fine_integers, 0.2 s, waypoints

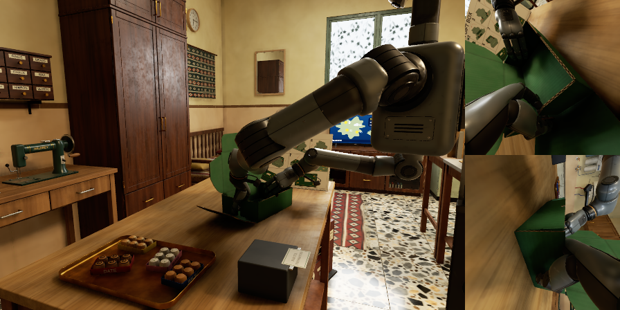R 585 -167 33, 73 -1 -69, 5 100 4, 10, tips 17 42 123, 26 69 125, 6 67 125, -14 67 121. L 595 83 25, 31 26 -91, -21 96 20, 22, tips 21 -36 124, 24 -48 115, 6 -101 123, -16 -81 121. Camera -71 909 400, 62 -77 -15, -78 -63 -1
58481,-16657,3299,788,23283,221,990,1691,4201,12282,2556,6943,12474,560,6740,12464,-1441,6749,12097,59478,8285,2531,-2530,27663,3363,2238,2129,-3589,12410,2384,-4834,11519,560,-10120,12349,-1566,-8128,12112

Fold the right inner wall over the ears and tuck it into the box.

58453,-16934,2299,596,22925,165,55,2187,7365,10569,2447,5138,11854,560,5814,12050,-1441,6241,12005,59322,8163,2131,-2502,27766,3560,2551,2129,-3468,12417,2384,-5030,11628,560,-10314,12384,-1566,-8328,12112
